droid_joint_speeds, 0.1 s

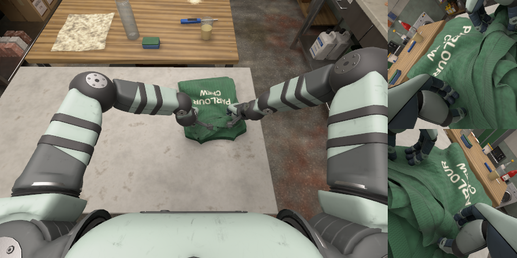R joints 105 20 21 97 6 17 -36, 525 -167 46, -9 -1 -100, 95 30 -9, 22, tips 13 22 105, 17 57 105, 3 55 105, -10 52 102. L joints 89 6 57 87 46 30 -19, 510 -2 47, -8 -1 -100, -99 13 8, 18, tips 13 -24 105, 17 -56 106, 4 -54 105, -11 -55 102. Torso joints 833. Base. Head 0 62. Camera 120 -1 726, 47 0 -88, 0 -100 0

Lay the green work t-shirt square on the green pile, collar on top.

[0.01, 0.02, -0.02, 0.04, -0.01, 0.03, -0.01, 0.76, 0.000, 0.000, 0.000, 0.000, 0.000, 0.000, 0.000, 0.000, 0.000, 0.000, 0.000, 0.000, 0.00, 0.00, 0.00, 0.00, 0.00, 0.00, 0.00, 0.77, 0.000, 0.000, 0.000, 0.000, 0.000, 0.000, 0.000, 0.000, 0.000, 0.000, 0.000, 0.000, 0.000, 0.000, 0.000, 0.00, 0.00, 0.00]
